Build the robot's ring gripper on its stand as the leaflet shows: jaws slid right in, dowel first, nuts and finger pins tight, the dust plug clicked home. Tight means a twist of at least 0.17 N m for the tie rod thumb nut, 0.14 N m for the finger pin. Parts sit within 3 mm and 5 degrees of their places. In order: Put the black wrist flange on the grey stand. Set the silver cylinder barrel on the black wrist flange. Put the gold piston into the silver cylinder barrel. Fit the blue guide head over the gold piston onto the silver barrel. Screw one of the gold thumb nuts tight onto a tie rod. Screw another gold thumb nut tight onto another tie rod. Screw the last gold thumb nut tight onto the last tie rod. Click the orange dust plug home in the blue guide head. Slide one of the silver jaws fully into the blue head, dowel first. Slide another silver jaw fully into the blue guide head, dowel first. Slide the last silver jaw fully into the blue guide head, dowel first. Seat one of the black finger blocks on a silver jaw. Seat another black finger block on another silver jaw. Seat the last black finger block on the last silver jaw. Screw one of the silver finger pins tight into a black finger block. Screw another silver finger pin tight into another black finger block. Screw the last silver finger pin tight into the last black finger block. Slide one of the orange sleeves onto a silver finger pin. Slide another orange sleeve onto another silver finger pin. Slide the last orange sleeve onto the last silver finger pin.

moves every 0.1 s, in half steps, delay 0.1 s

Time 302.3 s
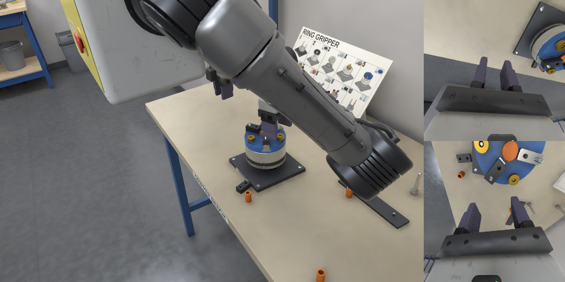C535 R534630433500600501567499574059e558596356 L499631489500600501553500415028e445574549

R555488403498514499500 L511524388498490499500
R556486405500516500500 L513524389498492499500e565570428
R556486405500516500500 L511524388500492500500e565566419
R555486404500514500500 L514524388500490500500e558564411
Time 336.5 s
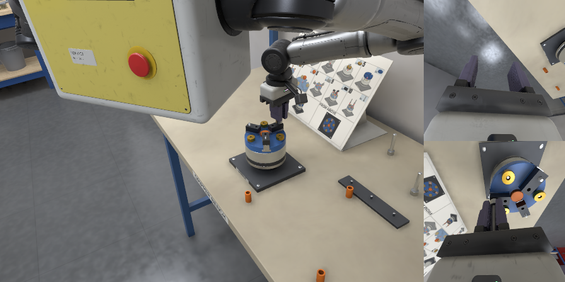C535 R537636460500600500418500443009e600563415 L453622492500600500588500453059e372564490

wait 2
R501500502500544500500
R501500502500588500500
R500500500500608500500
R500500500500610500500
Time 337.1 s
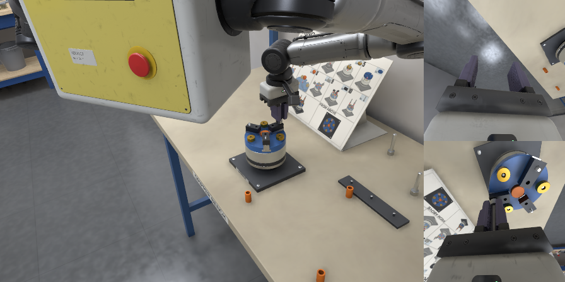C535 R537636460500600500405500470009e600566413 L453622492500600500588500453059e372564490

R500500500500610500500
R500500500500610500500
R498500501500610500500
R498500501500612500500
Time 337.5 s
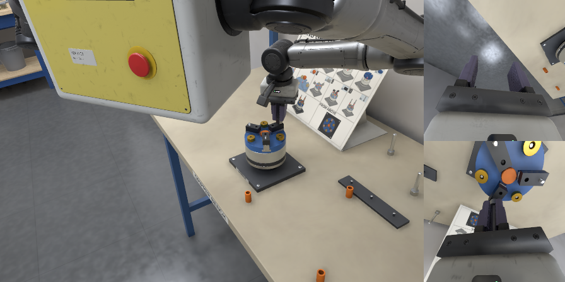C535 R537636460500600500412500547009e599573409 L453622492500600500588500453059e372564490

R500500500500612500500
R500500500500610500500e490528480
R500500500500610500500
R498500501500610500500
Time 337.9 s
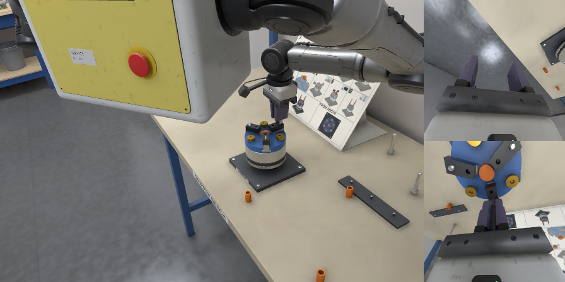C535 R537636460500600500472500596009e597580404 L453622492500600500588500453059e372564490

R498500501500610500500
R498500501500610500500
R500500500500610500500
R500500500502610499500
